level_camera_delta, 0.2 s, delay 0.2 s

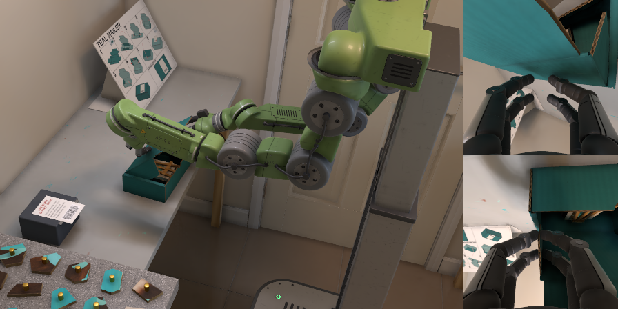R -88 1031 1442, -78 54 30, -35 2 -94, 0, tips 19 -9 144, 18 6 143, -18 7 144, -18 -7 144. L -172 989 1343, 14 74 66, -58 60 -55, 21, tips 18 19 146, 18 -19 147, -18 -19 147, -18 19 146. Base. Camera 1135, 5 61 79, 100 -7 0

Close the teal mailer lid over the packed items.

R514501492503501500504t500496500i500503500m500503500r500497500 L501502499500500500501t500501501i500499500m500499500r500500500 B500500500
